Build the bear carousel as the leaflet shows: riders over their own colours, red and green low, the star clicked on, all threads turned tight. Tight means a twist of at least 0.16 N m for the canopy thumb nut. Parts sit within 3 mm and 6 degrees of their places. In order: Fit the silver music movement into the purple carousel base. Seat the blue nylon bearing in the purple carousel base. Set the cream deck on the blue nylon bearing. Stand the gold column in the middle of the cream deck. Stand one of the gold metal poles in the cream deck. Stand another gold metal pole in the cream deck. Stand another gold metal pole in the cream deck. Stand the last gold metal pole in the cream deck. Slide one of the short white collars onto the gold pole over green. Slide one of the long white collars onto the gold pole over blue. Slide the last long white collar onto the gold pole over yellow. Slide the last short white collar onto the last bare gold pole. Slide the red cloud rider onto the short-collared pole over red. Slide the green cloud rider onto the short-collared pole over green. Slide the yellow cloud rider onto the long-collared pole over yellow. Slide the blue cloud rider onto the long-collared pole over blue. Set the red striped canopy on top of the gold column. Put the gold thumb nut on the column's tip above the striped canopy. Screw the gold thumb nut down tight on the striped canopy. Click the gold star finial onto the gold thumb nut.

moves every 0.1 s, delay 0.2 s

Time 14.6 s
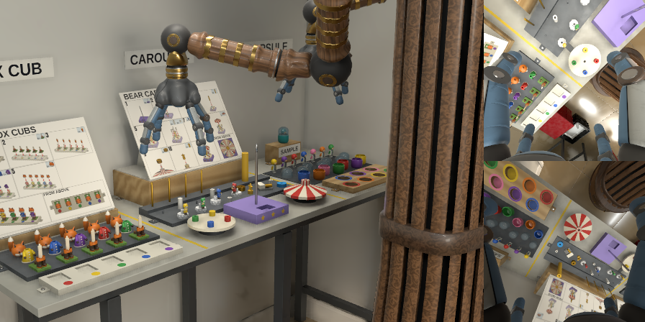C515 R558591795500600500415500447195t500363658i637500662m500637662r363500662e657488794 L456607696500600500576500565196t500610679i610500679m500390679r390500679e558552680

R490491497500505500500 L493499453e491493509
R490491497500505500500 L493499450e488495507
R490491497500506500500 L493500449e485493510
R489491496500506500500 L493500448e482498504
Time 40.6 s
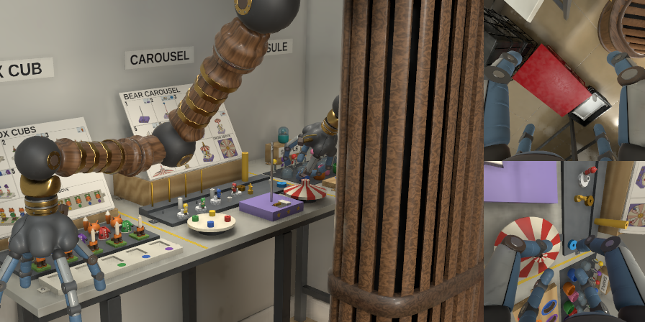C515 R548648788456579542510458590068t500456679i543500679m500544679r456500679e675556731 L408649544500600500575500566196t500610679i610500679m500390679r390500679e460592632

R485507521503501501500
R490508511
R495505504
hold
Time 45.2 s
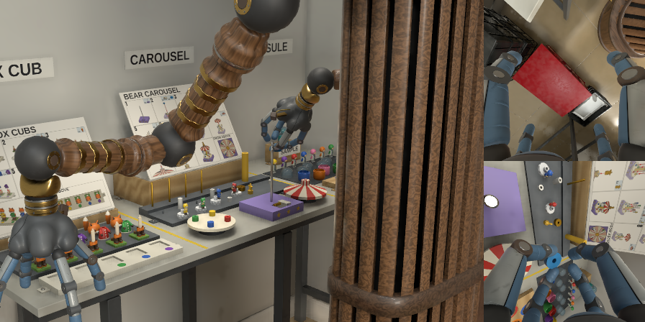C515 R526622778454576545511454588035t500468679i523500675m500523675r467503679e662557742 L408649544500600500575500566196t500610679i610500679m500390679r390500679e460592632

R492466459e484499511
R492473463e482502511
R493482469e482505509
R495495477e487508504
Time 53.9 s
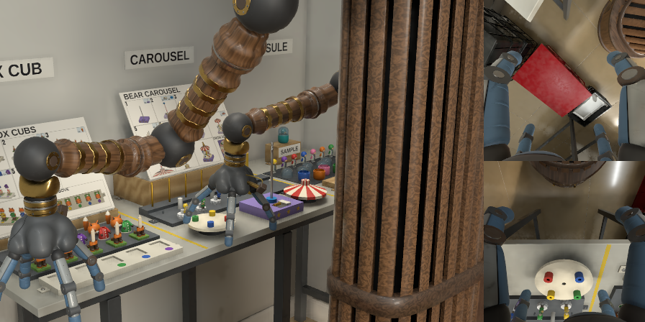C515 R492665691493599507400492500195t500380672i621500672m500621672r380500672e580574746 L407649544500600500575500566196t500610679i610500679m500390679r390500679e460592632

hold
hold
Rt500502502i498500502m500497502r503500502
Rt500507505i492500505m500492505r509500505
Rt500511506i488500506m500488506r512500506
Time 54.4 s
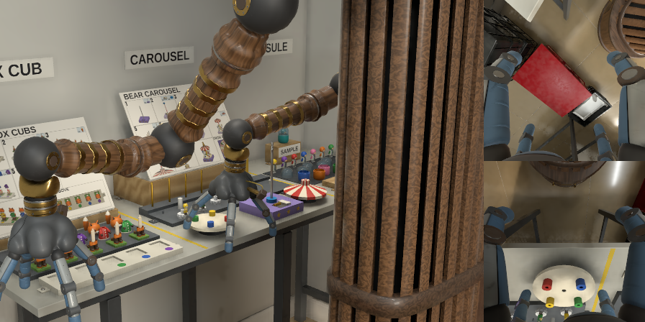C515 R492668691492599507400492500195t500380672i621500672m500621672r380500673e580575746 L407649544500600500575500566196t500610679i610500679m500390679r390500679e460593632

Rt500511504i487500505m500488505r512500504
Rt500509502i489500503m500489503r510500502
Ri491500502m500503499r496500499
Rt500503501i488500501
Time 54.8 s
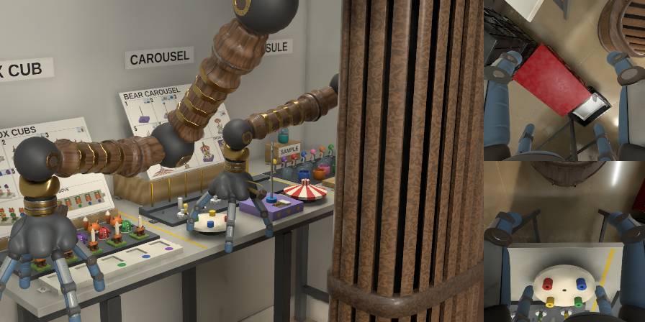C515 R492668691492599507400492500195t500391678i609500678m501611677r390499677e580575746 L407649544500600500575500566196t500610679i610500679m500390679r390500679e460593632

Rt500503500i494500500
R502500500t500506500i496500500m499503499r498501499
Rt500509500i497500500
Rt500499501i495500501m500496502r507500503
Rt500497500i498500500m500498501r502500501
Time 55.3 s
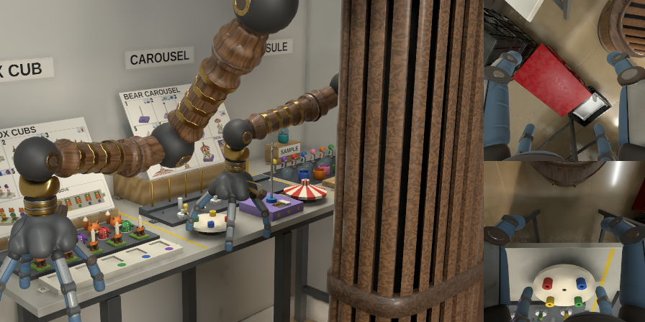C515 R492668691492599507400492500195t500398679i598500679m500614676r385500676e580576746 L407649544500600500575500566196t500610679i610500679m500390679r390500679e460593632

Rt500499500i499500500m500493503r507500503
Rt500506499m500493501r510500501
Rt500507500m500501500
Rt500497501i496500501m499498501r501501501
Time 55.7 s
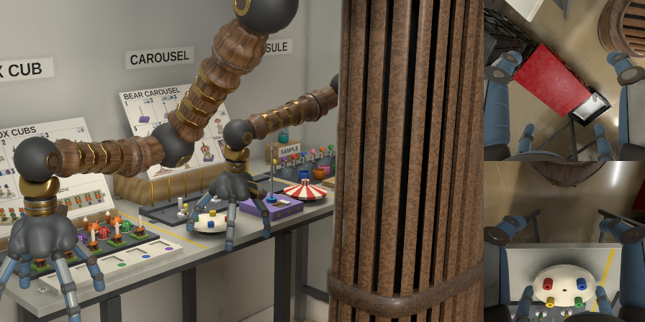C515 R492668691492599507400492500195t500398679i595500679m500612677r388500678e580576746 L407649544500600500575500566196t500610679i610500679m500390679r390500679e460593632

Rt500498501i491500501m498493503r503502502
Rt500499501i490500501m499489504r504502503
Rt500505500i491500500m499489504r508501503
Ri495500500r508501503
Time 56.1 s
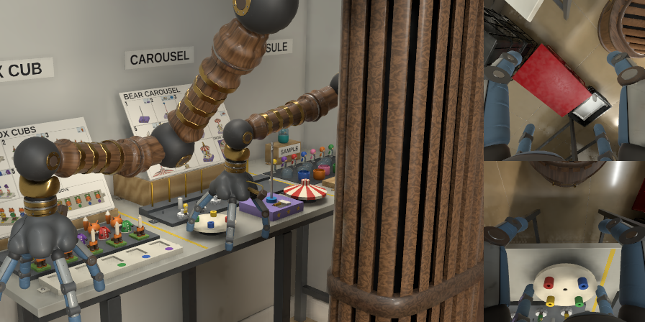C515 R492668691492599507400492500191t500400680i592500680m501611678r392499679e580576746 L407649544500600500575500566196t500610679i610500679m500390679r390500679e460593632

Rm498491503
hold
hold
hold
hold
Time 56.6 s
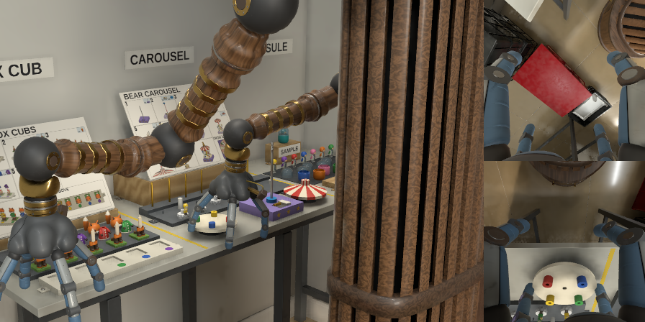C515 R492668691492599508400492500183t500405680i583500680m503608679r394497680e580575746 L407649544500600500575500566196t500610679i610500679m500390679r390500679e460593632

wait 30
R501489500
R501476501
R502467509
R504463518e507479516
R507461527e512475519
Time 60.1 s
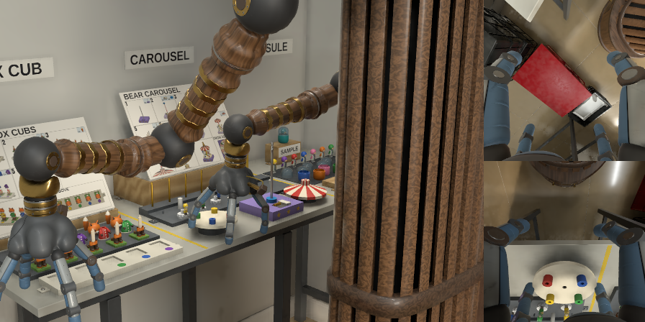C515 R492663691492599507400492500181t500405680i583500680m504606680r395496680e580574747 L407649544500600500575500566196t500610679i610500679m500390679r390500679e460593632

R510461532e518474519
R513462534e522475518
R516463534e525475517
R520464533500501500500e528475516
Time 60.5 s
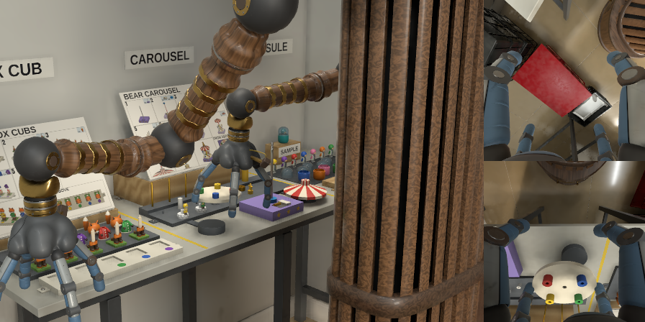C515 R495646702492599507400492500181t500405680i583500680m504606680r395496680e586564755 L407649544500600500575500566196t500610679i610500679m500390679r390500679e460592632

R522464532e531474514
R526465530e533474512
R529466528
R532468526
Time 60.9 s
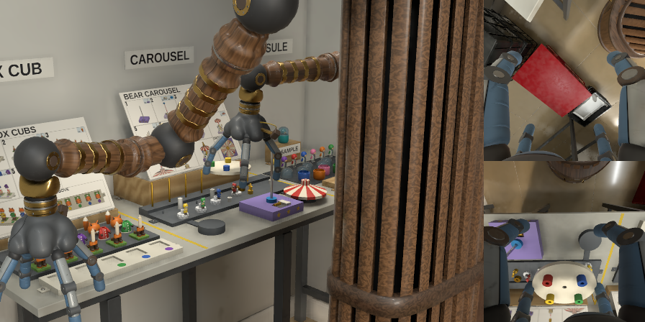C515 R502630717492599507400492501181t500405680i583500680m504606680r395496680e600553762 L407649544500600500575500566196t500610679i610500679m500390679r390500679e460592632

R535468524
R538471520
R540474517e544478498
R538482513e539482495
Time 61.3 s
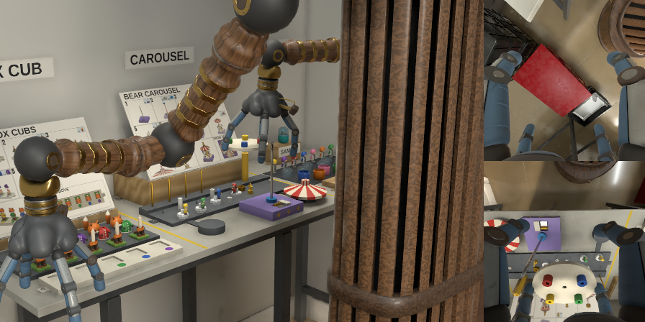C515 R516616729492599507400491501181t500405680i583500680m504606680r395496680e618543765 L408649544500600500575500566196t500610679i610500679m500390679r390500679e460592632

R533490508e534489493
R523501504e525496494
R515508502e513503494
R507507500501501499500e505503498
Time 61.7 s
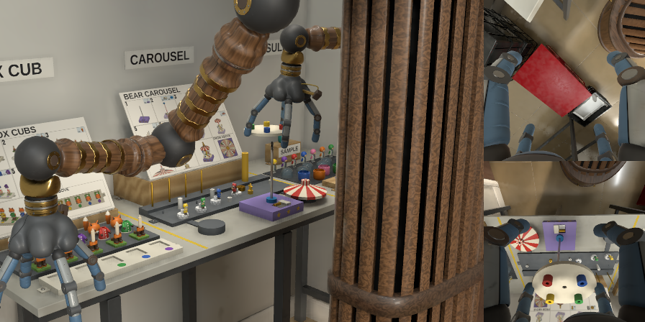C515 R532608735491599507400491501181t500405680i583500680m504606680r395496680e637535762 L408649544500600500575500566196t500610679i610500679m500390679r390500679e460592632

hold
R500499498500500500500
hold
hold
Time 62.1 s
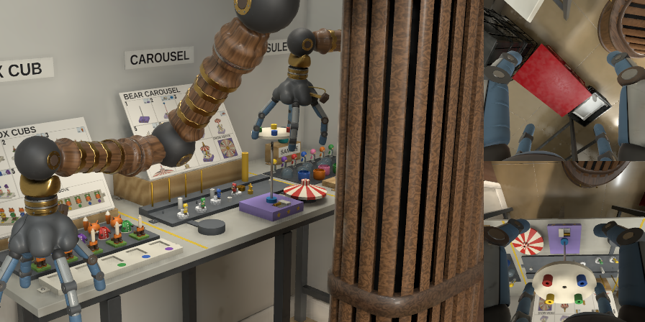C515 R536611735492599508400492501181t500405680i583500680m504606680r395496680e641536761 L408649544500600500575500566196t500610679i610500679m500390679r390500679e460592632

hold
hold
R499506501501500501500
R498512502501499501500
R499512501501499501500
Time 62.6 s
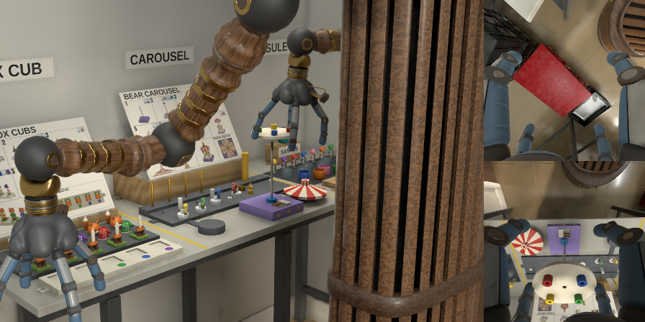C515 R536611735492599507400492501181t500405680i583500680m504606680r395496680e641536761 L408649544500600500575500566196t500610679i610500679m500390679r390500679e460592632

R500508500
R501507499
R501506499
R500506499
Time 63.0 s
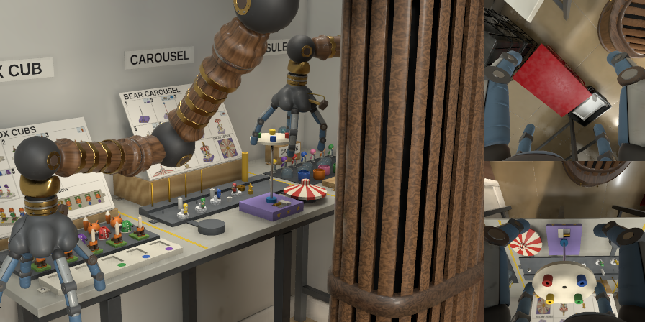C515 R536616736491599508400491500181t500405680i583500680m504606680r395496680e641539760 L408649544500600500575500566196t500610679i610500679m500390679r390500679e460592632

R500506499
R501504499
hold
hold
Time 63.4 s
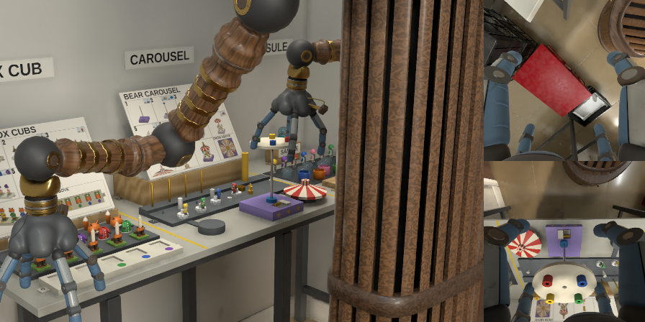C515 R535619736491599508400491500181t500405680i583500680m504606680r395496680e641541759 L408649544500600500575500566196t500610679i610500679m500390679r390500679e460592632

hold
hold
hold
R500507499
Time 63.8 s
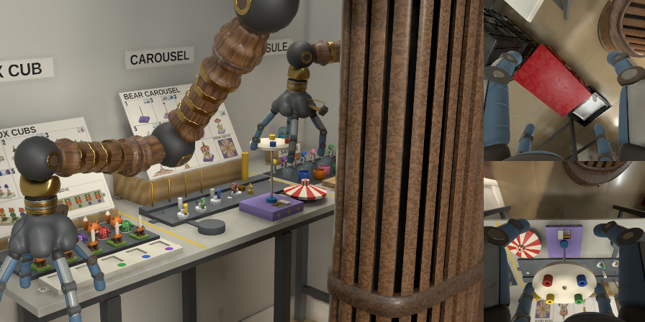C515 R536619736491599508400491500181t500405680i583500680m504606680r395496680e642541759 L408649544500600500575500566196t500610679i610500679m500390679r390500679e460592632

R501517499500500500500
R501528499
R501536499
R501540499e497518494
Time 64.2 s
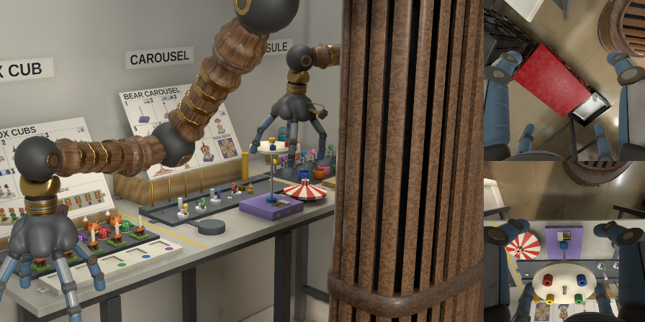C515 R536623736491599508400491500181t500405680i583500680m504606680r395496680e642543759 L408649544500600500575500566196t500610679i610500679m500390679r390500679e460592632

R501540499
R501540499
R501540499
R501540499
